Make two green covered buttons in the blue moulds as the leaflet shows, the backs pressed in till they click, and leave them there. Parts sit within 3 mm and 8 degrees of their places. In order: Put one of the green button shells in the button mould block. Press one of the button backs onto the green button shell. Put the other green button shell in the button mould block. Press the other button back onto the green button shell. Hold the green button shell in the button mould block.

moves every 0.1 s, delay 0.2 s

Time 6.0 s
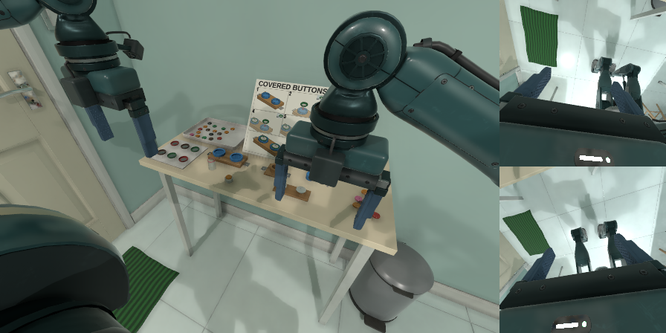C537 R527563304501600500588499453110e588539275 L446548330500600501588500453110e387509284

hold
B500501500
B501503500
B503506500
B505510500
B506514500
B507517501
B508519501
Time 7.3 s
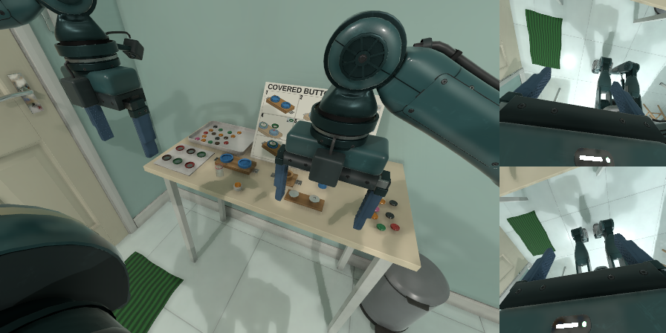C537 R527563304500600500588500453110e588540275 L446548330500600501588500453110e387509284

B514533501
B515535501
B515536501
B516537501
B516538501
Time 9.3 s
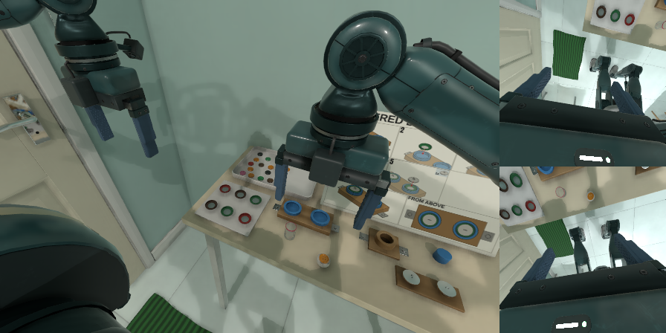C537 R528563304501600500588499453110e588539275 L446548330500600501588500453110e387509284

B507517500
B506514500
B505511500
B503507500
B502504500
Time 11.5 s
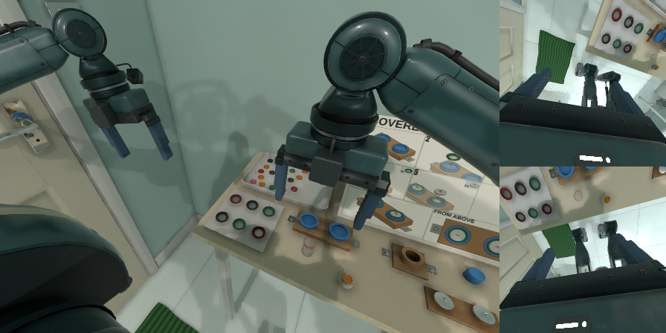C537 R527563304500600500588499453110e588539275 L446562341519598495593480469110e384529292

L533535517495498496500e520537529
L541533516495500498500e527531532
L548530514496502500500e534530534
L551528510498503501500e539525533
L553524507500504503500e542519531
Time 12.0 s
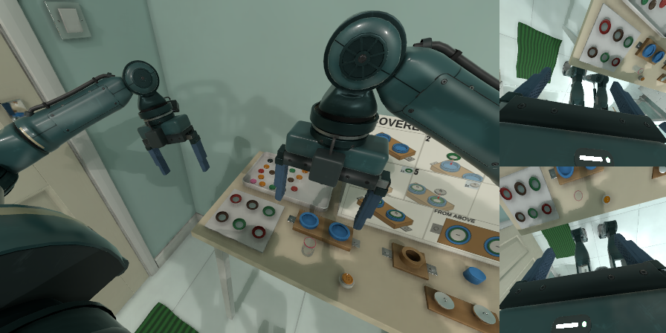C537 R527563304501600500588499453110e588539275 L463581351527595486592470476110e394550308

L554520505501505505500e545512530
L554515502503506506500e546505527
L551511500505506506500e545500523
L546508499506506506500e543497519
L541505499507506507500e541493516
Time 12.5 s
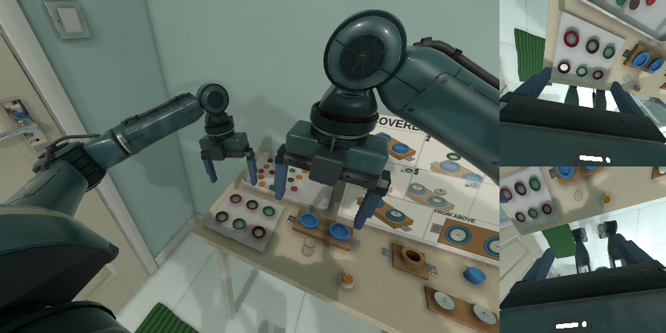C537 R527563304501600500588499453110e588539275 L492592354517597485592479467110e418559325

L536503498507505507500e537493512
L530501498507504506500e532491509
L524500498506504504500e525492506
L518499499505503503500e519493504
L512499499504502502500e512496502
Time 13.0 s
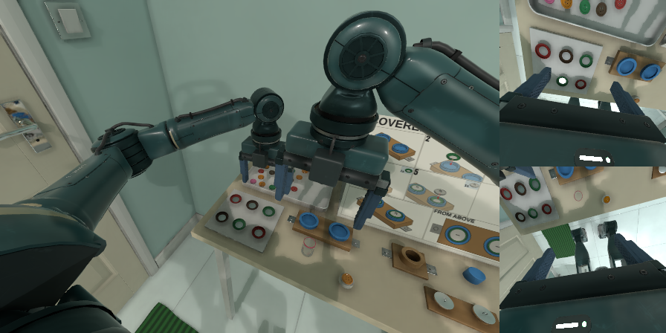C537 R527563304501600500588499453110e588540275 L512594353503600495590495456110e439556333

L506499500502501501500e506498501
L502500500501500501500
hold
hold
R502501500500501500460 L500501500500500499460
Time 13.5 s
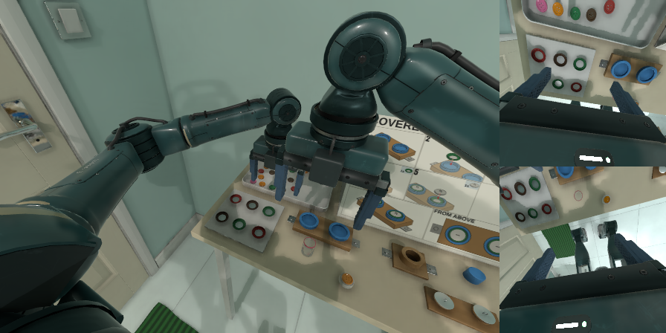C537 R527563304501600500588499453110e588540275 L516594353500600500589500454110e446554335

R510505498500504500460e511496494 L498509499500500499460
R520510496500508500460e523493487 L496519498500500500460
R533516494500514500460e536490477 L495530498500500500460
R542520493500520500460e542484469 L495536499500500499460
R546522492500525500460e542485464 L496532499499500500468
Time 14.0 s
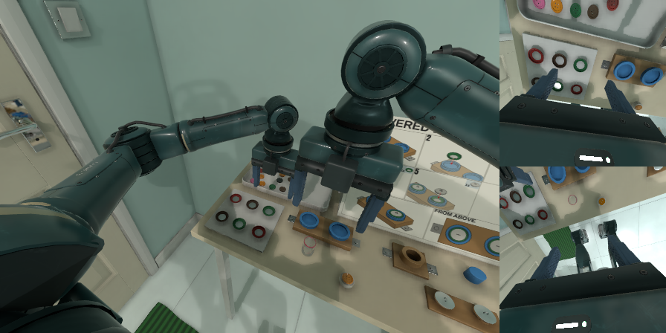C537 R534566303501600500584499446083e593538272 L515599353500600500589500454083e444556334

R546521492500527500460e535495466 L498522499500500500500
R545522492500528500460e532506466 L500511499
R544522492500529501461 L500504500
R544521492500530500500
R544521492500529500500 L500500500
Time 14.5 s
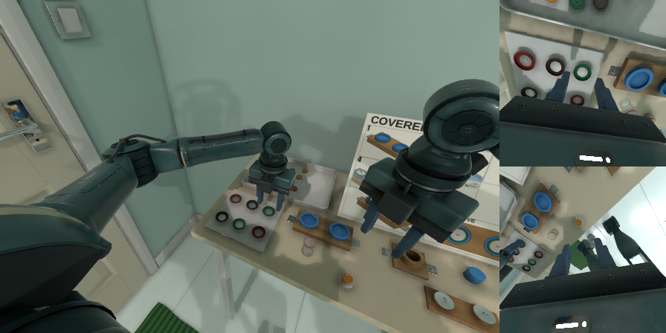C537 R558578298500600500548500413038e614535254 L514612352500600500589500454047e442561332

R544521492500529500500
R544522492500529500500
R544524492500529500500
R543526493500528500500
R540531493500525499500
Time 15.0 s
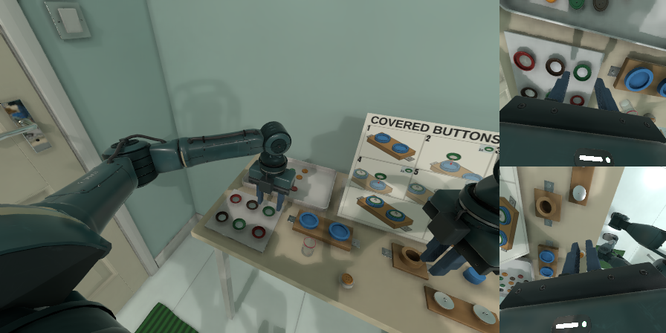C537 R582590294500600500495500400013e626541236 L514612352500600500589500454047e442561333

R534534494500521499500
R522530496500516500500
R511523498500510500500
R503513500
R500505500500501500500
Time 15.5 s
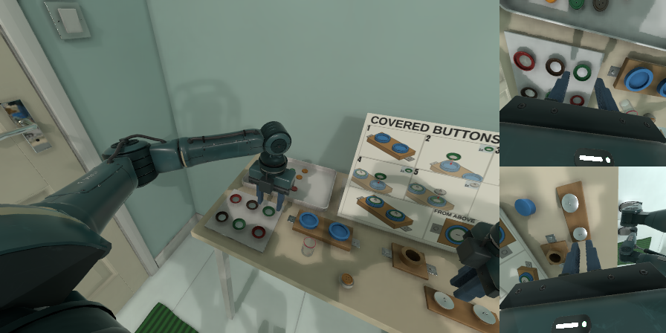C537 R599606291500600500456500410013e629548223 L514612352500600500589500454047e442561333

R500500500
hold
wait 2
L500509500
L500517501
L500517501
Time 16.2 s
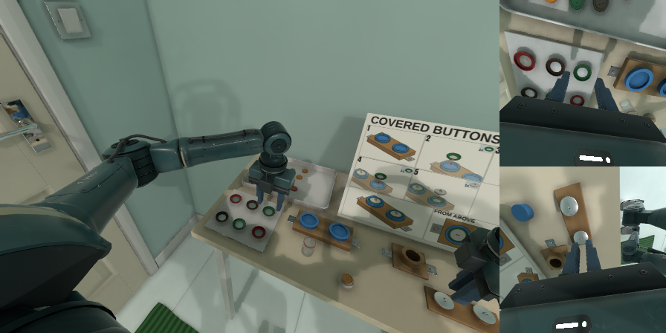C537 R600608291500600500454500411013e630550222 L514612352500600500589500454047e442561333

L500512500
L500507500
hold
hold
L500499500500500500487
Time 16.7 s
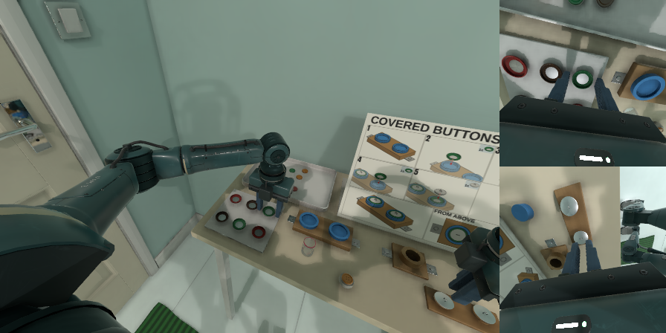C537 R600608291500600500454500411013e630550222 L514619353500600500589500455047e442564332

hold
L500500500
hold
hold
hold
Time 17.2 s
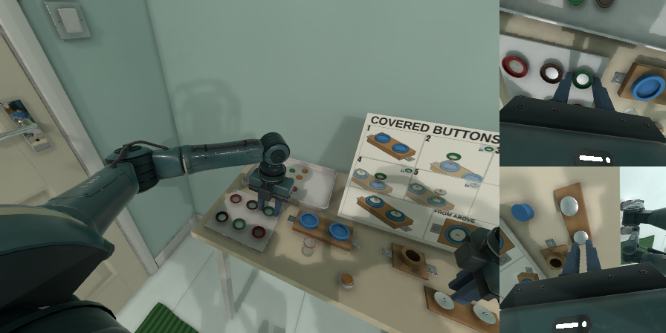C537 R600608291500600500454500411013e630550222 L514619353500600500589500454037e442564332

R500503501500495500500 L500491500
R500506502500488500500 L502481499
R500508501500481500500 L509471497
R501509501500476500500 L517469493
R501509501500474500500 L530475489e528488505
R500509501501474499500 L540485485
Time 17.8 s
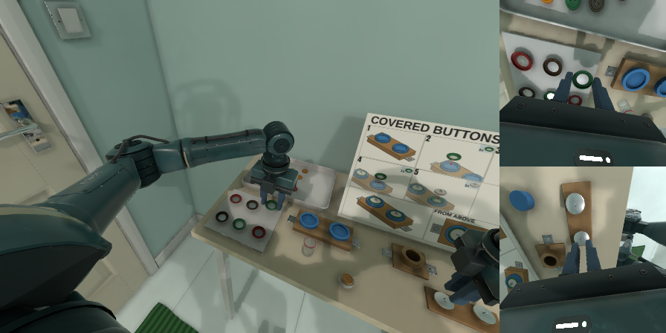C537 R600610291500600500474500403013e629550223 L516610352501600500589500455037e443562333

R500509501501479499500 L545496483
R500509500500485500500 L544505484
R500509501500492500500 L532512488
R500509500500497500500 L519515493
R500505500 L508510497
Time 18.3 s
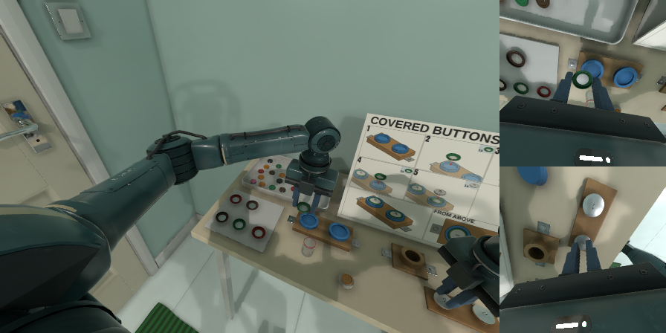C537 R600616292500600500512500401013e629552223 L538606344500600500589500454037e463559333

R500502500500500500487
L500500500
hold
hold
hold
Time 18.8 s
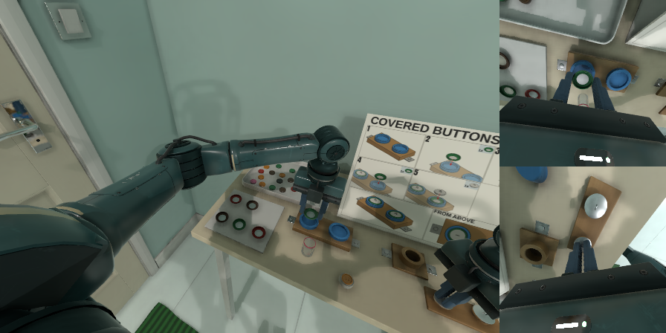C537 R600618292500600500514500401006e629553224 L541610343500600500589500455037e467561332

hold
L500507500
L500513500
L500514500
L500512500
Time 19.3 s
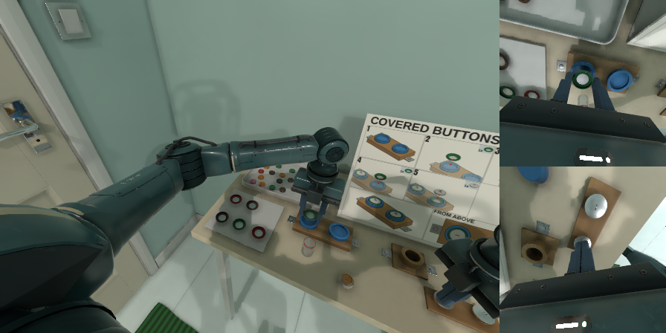C537 R600617292501600500514500401000e629553224 L541612343500600500589500455037e467562332

L500507500
L500502500500500500510
hold
hold
hold
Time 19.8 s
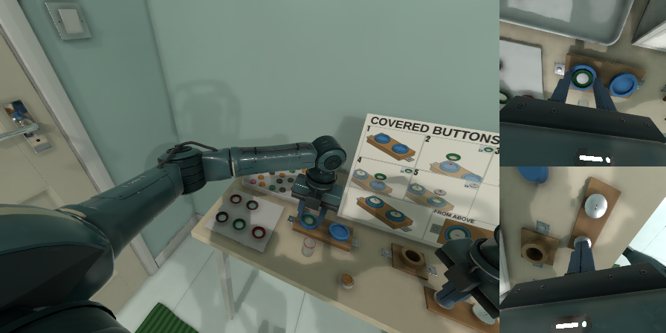C537 R600617292500600500514500401000e629553224 L541616342500600500589500454046e467564331

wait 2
R500494500500501500500 L499491501
R498484501500502500500 L495481500
R490474508500504500500 L481475499e482487507
R481472516500506500500e495488523 L466477499
R471478525500508500500 L453485500
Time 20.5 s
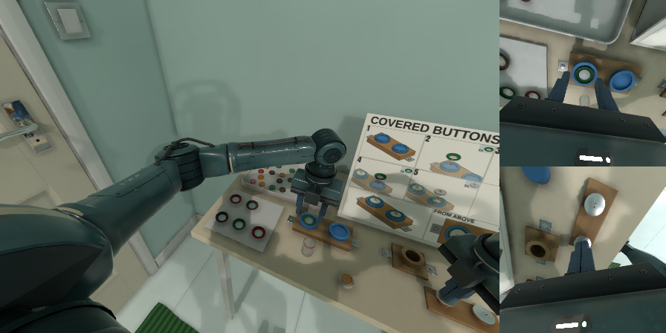C537 R599612292500600501512500401000e629552224 L539610342500600500589500454047e466563332

R464486530500509500500 L447492499
R461493533500511500500 L444498498
R460497534500512500500 L444501498
R460500535500512501500 L445506498499500501500
R460501534500512501500 L448511498
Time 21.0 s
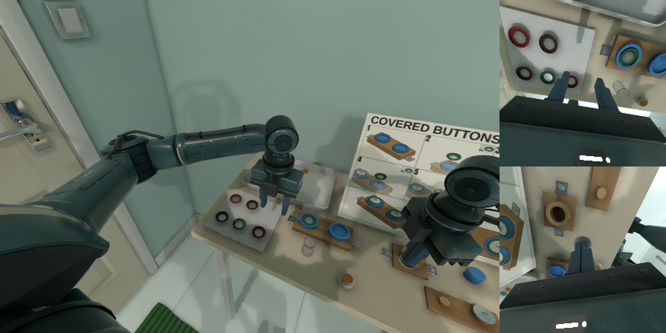C537 R582604307501600500494500400000e622549242 L513604342501600501589500454047e442559333

R460500534500512500500e468498537 L462516498
R460500534501511500500 L478518499
R461501534501511500500 L491512500
R461502534500511500500 L498504500
R461504534500510500500
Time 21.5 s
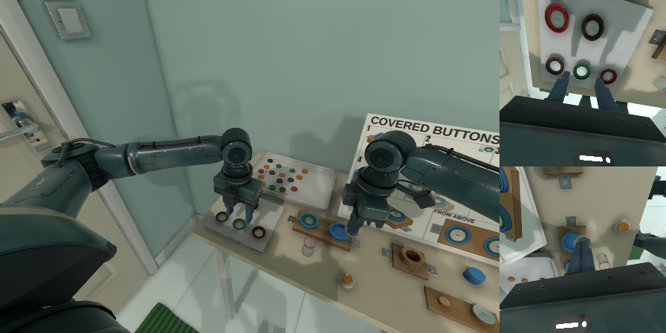C537 R560604326500600500473500404000e605550263 L492611341500600500589500454047e420560326

R463507531501508500500
R473512523501506500500
R484514514501504500500 L500500500
R494510507
hold
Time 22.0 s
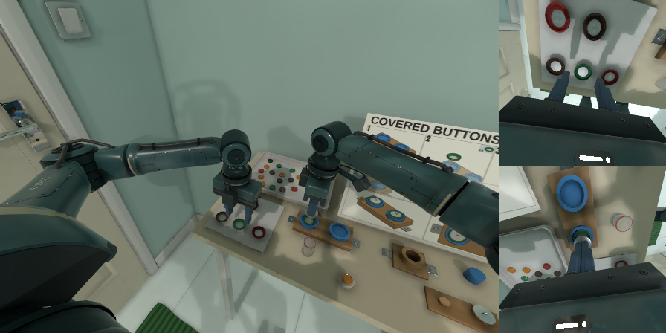C537 R542608341501600499458500409000e581551277 L492611341500600500589500454047e419560326

R500500500
hold
L500502500
R503503498500502501500e505498499 L500510501
R505505496 L500518501
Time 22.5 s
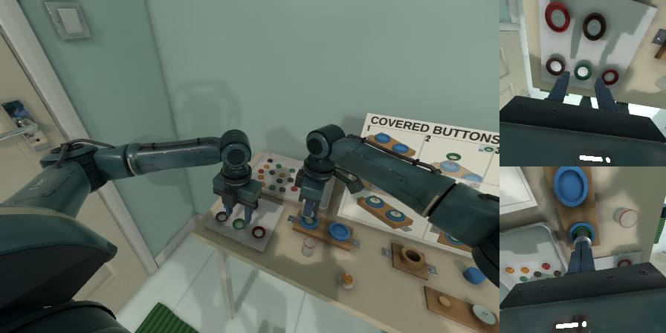C537 R541609342501600500457500410000e579552278 L492611341500600500589500454047e419560326

R504507497 L500518500
R502508499500501500500 L500513500
R500509500 L500507500
R500509500 L501503500500500499487
R499508500
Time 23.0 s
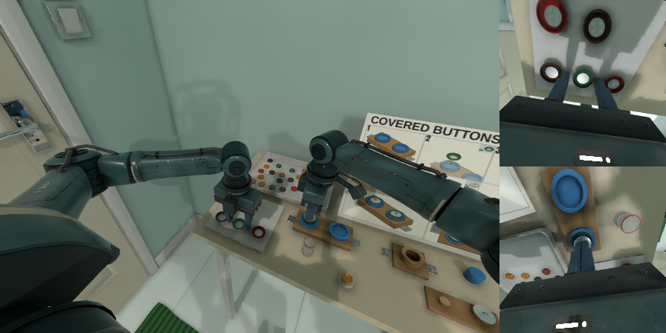C537 R542612341500600500455500411000e581553277 L492619341500600500589500455047e419562325

R500508500
R500511500
R500513500
hold
hold
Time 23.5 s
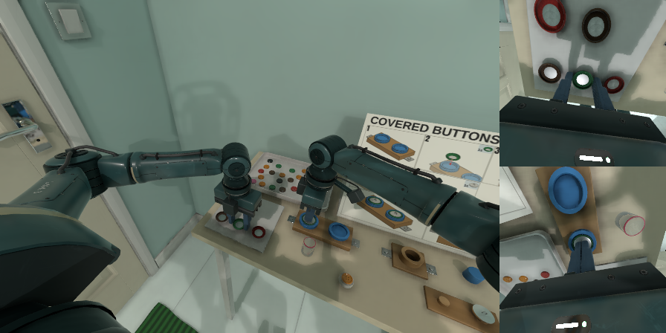C537 R542615342500600501455501411000e581555278 L493619341501600500589500454037e419563325

R500506500
R500500500
R500494500
R500489500
R500491501
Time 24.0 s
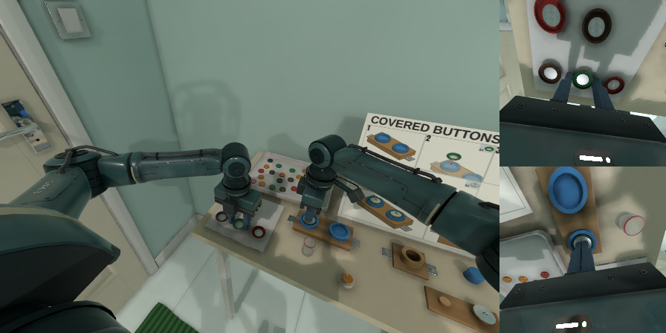C537 R542614341500600500455500411000e580554277 L492619341500600500589500454037e419563325

hold
R500500500
hold
hold
R500505499
R500509499
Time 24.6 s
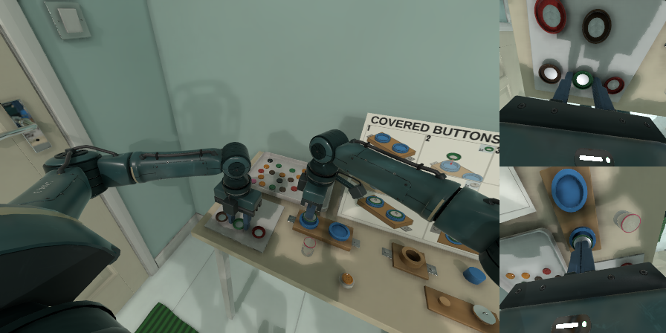C537 R542612342500600500455500411000e581553277 L492619341500600500589500455037e419563325

R500508500
R500504501
R500502500
R500501500500500500513
hold
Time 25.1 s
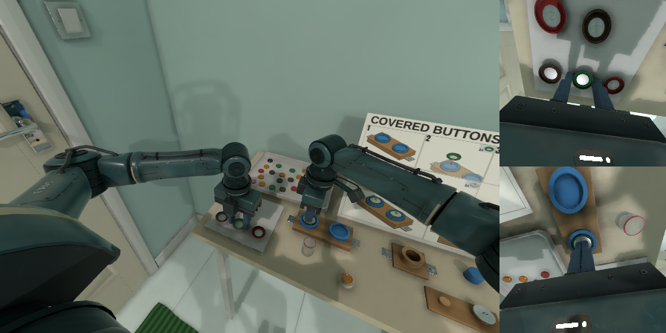C537 R542615341500600500455500411000e580555277 L492619341500600500589500455037e419563325

hold
hold
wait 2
R501491499
R504482497 L500498500
R514478491 L500490500
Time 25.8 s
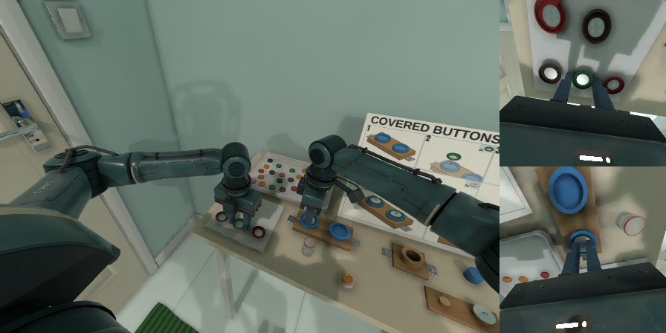C537 R542615341500600500455500411013e580555277 L492619341500600500589500455037e419563325

R525479483e531487488 L502481500
R535484476 L511474499
R541490473 L522471497500500501500
R543497471 L536476496e536494516
R543500471 L546484495
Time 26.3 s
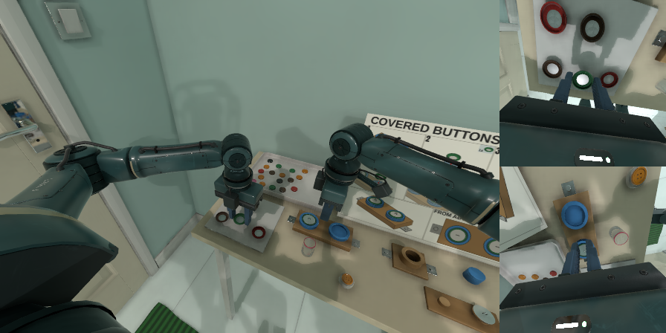C537 R552605335500600501455501411013e593550272 L494612341501600500589499455037e421561326

R543500470 L550492494
R543500470e532497466 L552497494
R543500471e529495465 L553499494
R543500471 L554500494
R543501471 L553500494
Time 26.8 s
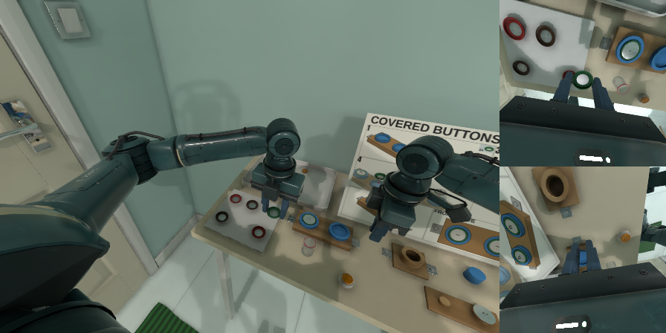C537 R575604319500600500455500411013e614550254 L519604338500600499589500455037e445560333

R542501471 L553501494501500499500
R543500471 L552504494
R543500471500500499500 L549507494
R542503471e512495462 L537511496
R539505473 L523513498
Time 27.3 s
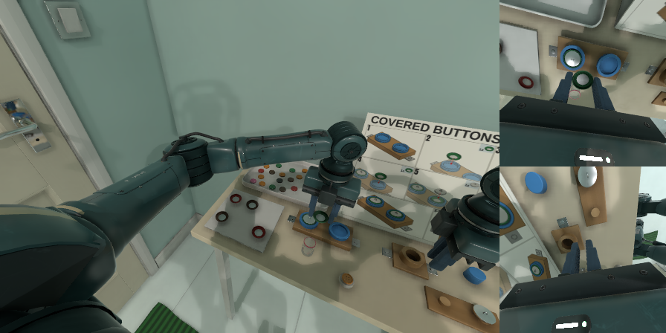C537 R599604303499600500455500411013e626549233 L547604335500600499589500455037e474559331

R530507480 L510510499
R520510487 L503504500
R510507494
hold
R500500500
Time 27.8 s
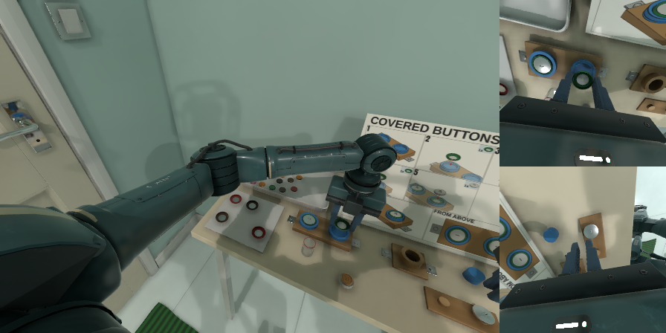C537 R617607290500600500455500411013e631549217 L559610334500600500589500455037e485560327

hold
R499500499 L500501500
R496505494500504500500 L500507500
R493511489500508500500 L500513499
R494517490500509500500 L500514499
R496519493500508500500 L500511499
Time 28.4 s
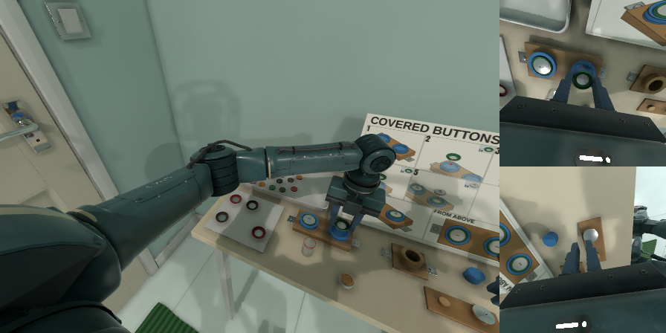C537 R617609289500600500453500412013e631549215 L559611334500600500589500455037e484561326

R498517497499505500500 L501506500
R499512499 L500503500500500500510
R500506500 L500501500
hold
R500500501
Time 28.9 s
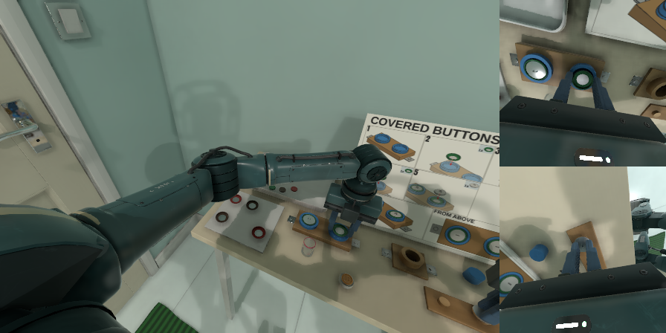C537 R615617286500600499443500418013e631552214 L559616333500600500589500454039e485563326

R500500501501500500487
hold
hold
hold
hold
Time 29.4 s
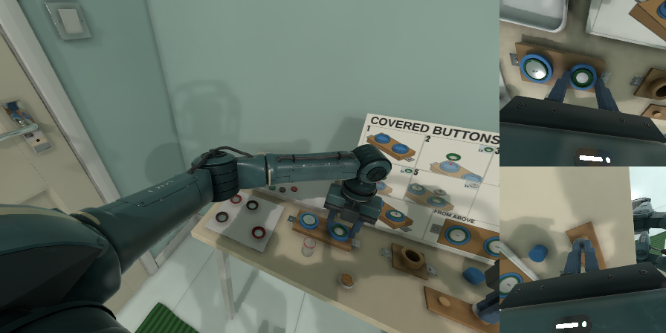C537 R615618286500600500443500418005e631553213 L559616333500600500589500455047e485563326

hold
R499491500 L499492500500500500533
R497480502 L496483500e498490505
R489473510500499500500 L486475499e487487510
R478473518499498500500e498491523 L475473497
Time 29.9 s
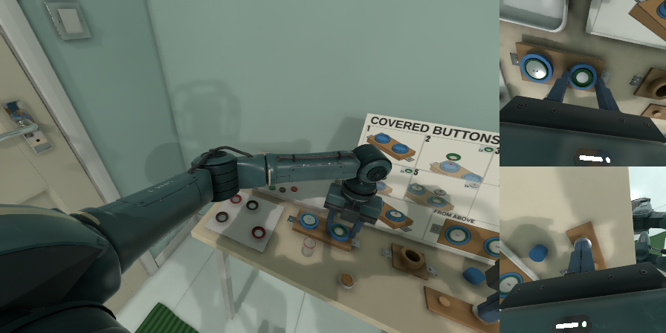C537 R615616286500600500443500418000e631552213 L559614333500600500589500455053e484563326

R468479527499497500500e495494533 L464477495
R462488532500497500500e490499542 L456483494
R459495535500497500500e486499546 L451488493
R457498536500496500500 L450491493
R457499536500496500500 L451492493e455495505
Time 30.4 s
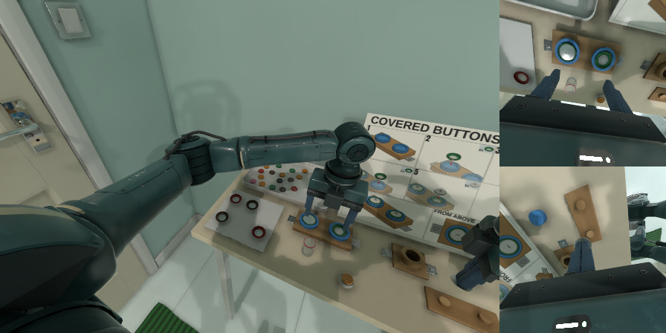C537 R602604297500600500446500416000e628549227 L544602331501600500589500454080e470558332

R458500536500496501500 L454493494e454486504
R458501536501496501500 L463495495
R457501535501496500500 L474497496
R458503535500497500500 L486498498
R461507533500498500500
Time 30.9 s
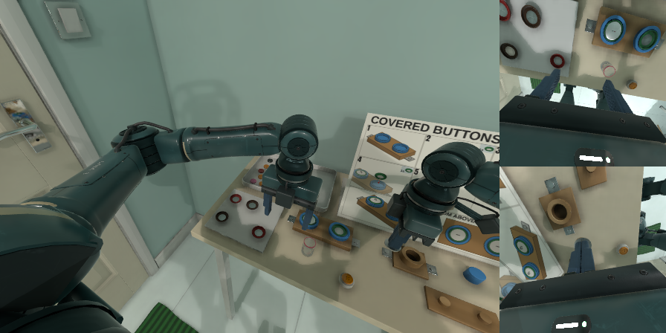C537 R579604317500600499453499412000e616550252 L520597328501600501589499455080e446555335

R470512525501498500500
R482514516501498500500
R493509508
R498504502
hold
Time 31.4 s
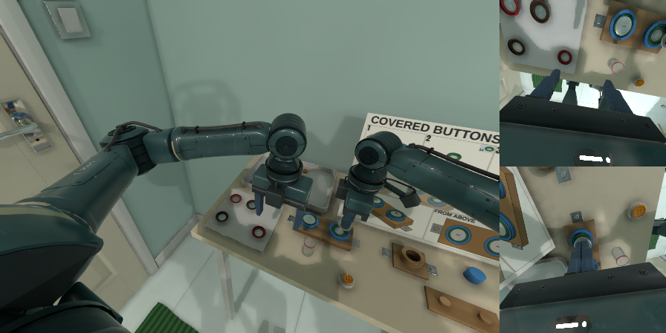C537 R561608331500600499457499410000e599552268 L516597327500600500589500455080e443555334

R500500500
R500500500
R500505500500501500500e500499500
R501511500
R501512500501501500500
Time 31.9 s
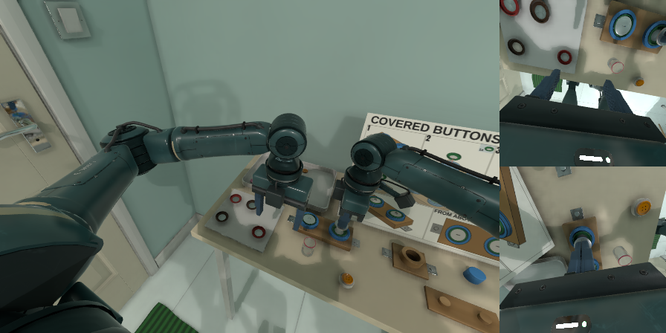C537 R560609332500600500457500410000e599553268 L516597327500600500589500454080e443555334

R500511500
R501509500
R500509500
R500510500
R500512500
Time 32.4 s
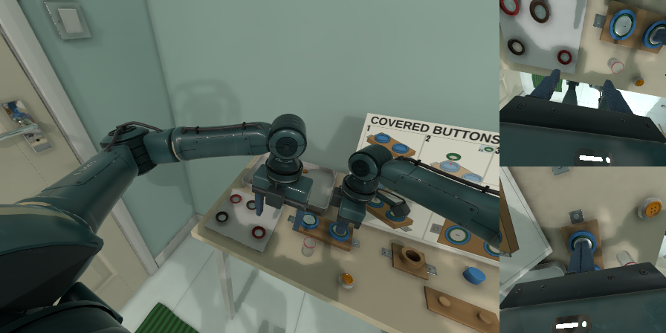C537 R561615332500600501456501410000e599555268 L516597327500600500589500454080e443555334

R500512500
R500511500
R500506500
R501500500
R501494500
R500489500
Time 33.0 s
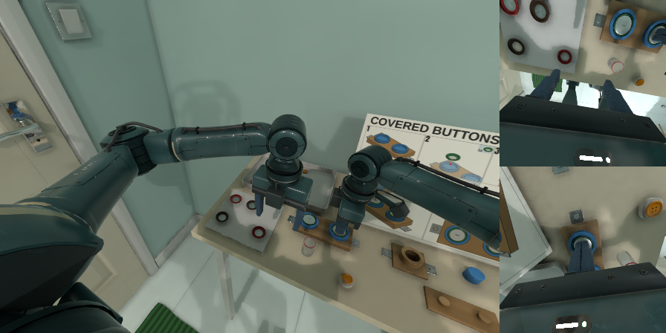C537 R561615332500600501456501410000e598556268 L516597328500600500589500454080e443555334

R500491500
R500497500
hold
hold
R500504500499500500500
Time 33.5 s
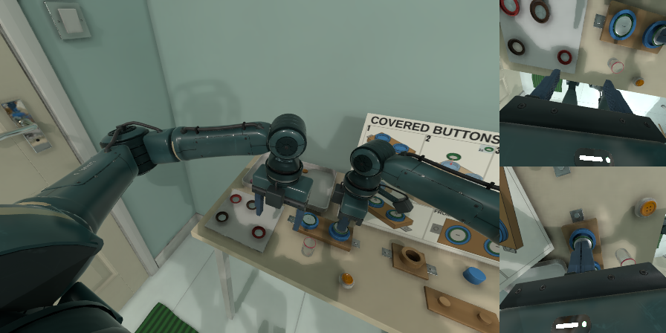C537 R561612332500600501455501410000e599554267 L516597327500600500589500455080e443555334

R500508500
R500508500
R500505500
R500503500
R500502500500500500513
hold
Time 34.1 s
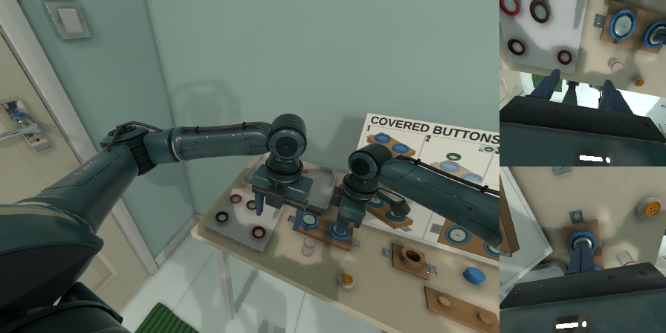C537 R561615332500600500456500410000e598556268 L516597327500600500589500454080e443555334

hold
hold
hold
hold
R500493500500500500540
